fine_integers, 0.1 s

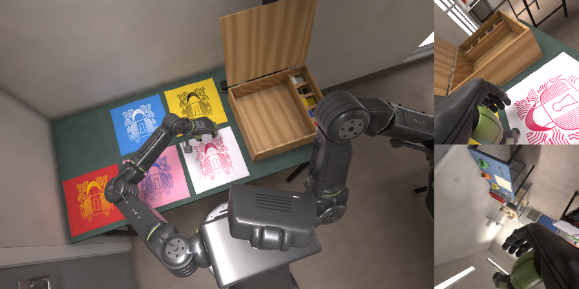R -82 -383 597, -65 37 66, -61 25 -75, 42, tips 15 18 125, 21 75 126, 4 75 125, -12 76 122, -27 78 109. L 453 25 101, -1 -1 -100, -2 100 -1, 42, tips 15 -18 124, 21 -75 125, 4 -75 125, -12 -76 122, -28 -78 109. Base. Camera 43 82 1194, 32 -8 -95, -32 -95 -3
-8222,-38290,59728,-7893,-4206,10686,4180,1514,1832,12452,2097,7499,12555,407,7526,12545,-1241,7617,12179,-2737,7778,10920,45310,2467,10148,302,-31315,151,4226,1510,-1805,12424,2099,-7515,12527,409,-7548,12526,-1242,-7622,12167,-2772,-7757,10938,0,0,0

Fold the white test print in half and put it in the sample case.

-8127,-35880,61282,-8085,-2599,10420,4219,1525,1814,12454,2092,7534,12578,409,7480,12497,-1244,7598,12176,-2734,7821,10931,45336,2464,10110,299,-31313,142,4233,1520,-1784,12425,2092,-7480,12572,412,-7486,12520,-1244,-7603,12164,-2759,-7759,10967,-2,11,-1
